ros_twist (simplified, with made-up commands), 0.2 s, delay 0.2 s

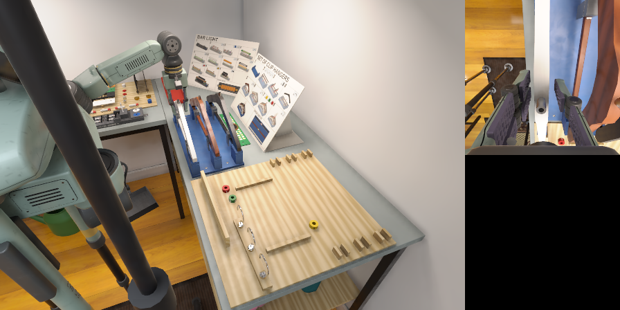R 508 416 178, -1 0 -100, 100 -4 -1, 34. Base. Camera 376 -520 681, 27 73 -63, 93 -37 -3

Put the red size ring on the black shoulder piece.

twist: {linear: {x: -0.003, y: -0.022, z: 0.049}, angular: {x: 0.00, y: 0.00, z: 0.00}}
gripper: {position: 0.042}
cmd_vel: {linear: {x: 0.000, y: 0.000}, angular: {z: 0.00}}
